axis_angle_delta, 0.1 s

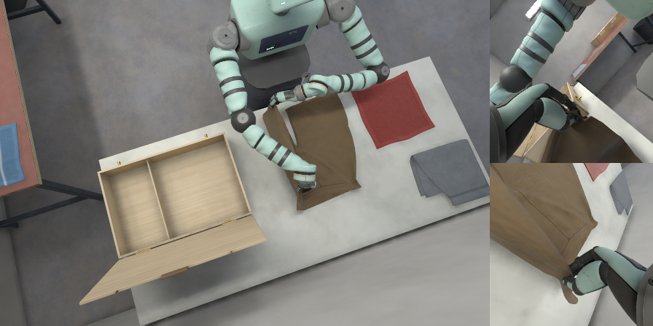R 668 -110 919, 19 -47 -87, 24 88 -42, 0, tips 14 35 103, 18 45 104, 7 49 105. L 296 -100 971, -4 -41 -91, 8 91 -41, 0, tips 11 -38 102, 18 -45 105, 1 -45 104. Base. Camera 744 -390 2243, -19 7 -98, 32 95 1

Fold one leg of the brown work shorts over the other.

right position: 0.0 0.6 0.1; rotation: -1.00 -0.05 0.08 0.4; thumb: 0.5 3.3 -2.2; index: -0.3 -2.4 -1.4; middle: -0.3 -1.4 -0.7
left position: 0.0 0.6 0.1; rotation: -1.00 -0.09 -0.04 0.3; thumb: 0.7 -3.1 -2.1; index: -0.2 2.4 -1.4; middle: 0.4 1.3 -0.7
base: 0.0 4.7 0.0
